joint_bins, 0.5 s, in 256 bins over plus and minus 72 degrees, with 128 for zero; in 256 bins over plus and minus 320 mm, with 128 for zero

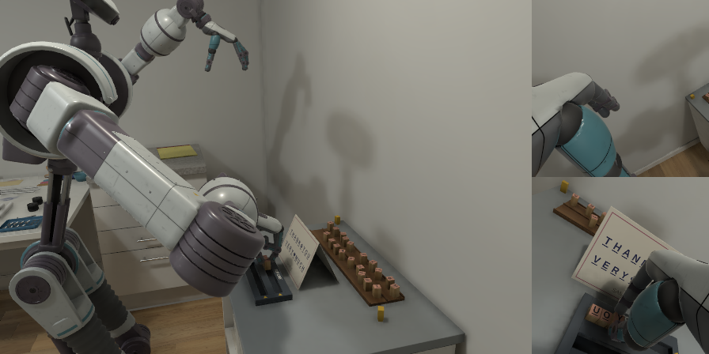R joints 69 47 -93 131 14 -86 94, 492 -89 53, 1 0 -100, 100 -7 1, 3, tips 22 42 153, 24 74 155, 9 56 79. L joints 18 89 37 123 90 -92 32, 480 462 584, 0 0 -100, -100 0 0, 119, tips 21 14 152, 30 -130 154, 6 -130 154. Torso joints 531. Base. Camera 278 -1091 619, 20 93 -30, 97 -22 -3

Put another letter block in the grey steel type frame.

129 128 126 127 127 129 129 11 127 123 129 127 133 129 128 128 128 128 128 128 128 128 128 128 255 128 128 128 128 128 128 128 128 128 128 128 128 128
